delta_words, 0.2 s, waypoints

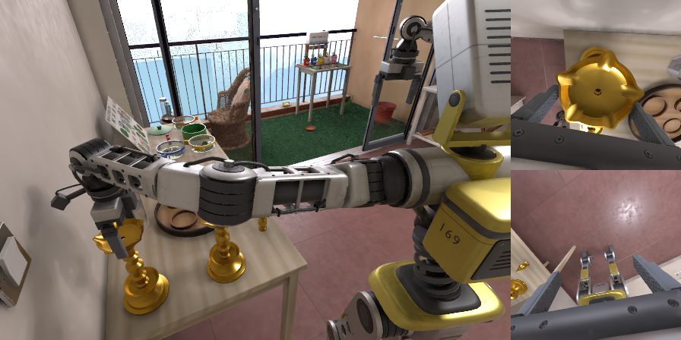R 439 272 820, 0 100 0, 99 0 13, 110. L -316 446 425, 0 100 0, -24 0 97, 108. Base. Camera 689, -1 54 84, 100 2 0

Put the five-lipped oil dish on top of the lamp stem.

R right 1 L down 4 tipaway 0 close 10 B500500500
